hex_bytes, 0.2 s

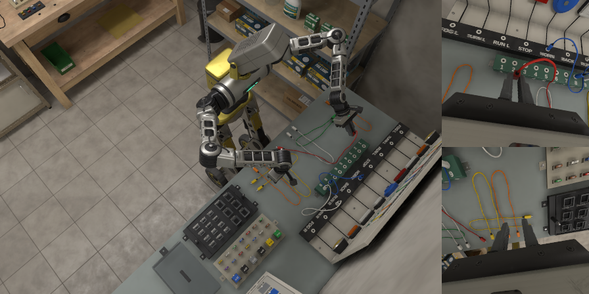R 189 1442 553, 0 100 0, -71 0 -71, 28. L 574 1490 806, 46 75 -47, -71 0 -70, 12. Base. Camera 2469, -4 89 44, 100 5 0

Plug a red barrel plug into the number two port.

800800800800800800BF881B7F886E7F88607ECFFF800800800
